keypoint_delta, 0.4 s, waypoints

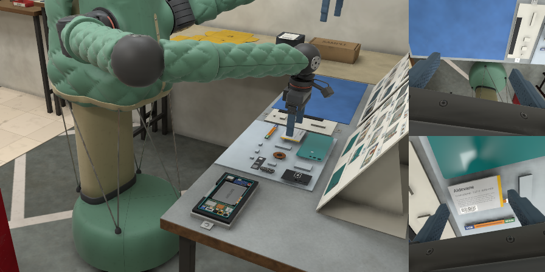R 292 555 1149, 0 100 0, -45 0 -89, 93. L 434 284 1447, 0 100 0, -60 0 -80, 110. Camera 600, 2 46 89, 100 -3 0

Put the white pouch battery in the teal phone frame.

R500520499 L500500500500500500500500500
